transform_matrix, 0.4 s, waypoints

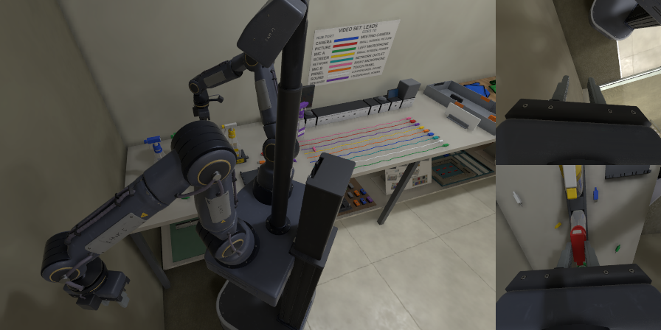R 495 -289 254, 1 1 -100, -71 71 0, 22. L 190 469 321, 0 0 -100, -91 -41 0, 36. Base. Camera -215 493 970, 38 -62 -69, -87 -49 -3
right matrix: -0.706 -0.708 0.014 0.495 -0.707 0.707 0.012 -0.289 -0.018 -0.002 -1.000 0.254; gripper: 0.022
left matrix: 0.411 -0.912 -0.003 0.190 -0.912 -0.411 -0.002 0.469 0.001 0.004 -1.000 0.321; gripper: 0.036
base: 0.000 0.000 0.000

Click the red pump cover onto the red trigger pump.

right matrix: -0.707 -0.708 0.014 0.495 -0.707 0.707 0.012 -0.289 -0.018 -0.002 -1.000 0.250; gripper: 0.013
left matrix: 0.411 -0.912 -0.004 0.190 -0.912 -0.411 -0.002 0.469 0.000 0.005 -1.000 0.321
base: 0.000 0.000 0.001
